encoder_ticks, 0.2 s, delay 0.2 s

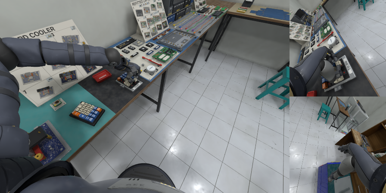R joints 88 146 -77 110 -99 66 -156, 109 -700 1007, 0 0 -100, 53 -85 0, 96, tips 15 -12 123, 21 106 124, 4 106 125, -13 107 122, -28 104 102. L joints 104 43 -117 101 72 -39 41, 587 144 887, 0 0 -100, -87 49 0, 5, tips 18 -32 106, 18 -60 108, 7 -44 64, -10 -42 57, -22 -41 52. Torso joints 632. Base. Camera 125 12 1337, 61 10 -78, 16 -99 0
3055,3712,1168,3295,921,2804,270,96,15,-12,123,21,106,124,4,106,125,-13,107,122,-28,104,102,3228,2535,712,3202,2872,1602,2509,5,18,-32,106,18,-60,108,7,-44,64,-10,-42,57,-22,-41,52,632,0,0,2048

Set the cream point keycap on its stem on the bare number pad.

3054,3712,1168,3296,920,2804,271,96,15,-12,123,21,106,124,4,106,125,-13,107,122,-28,104,102,3218,2537,710,3200,2865,1613,2502,0,17,-34,104,19,-55,107,7,-45,64,-11,-42,57,-21,-40,52,632,0,0,2048
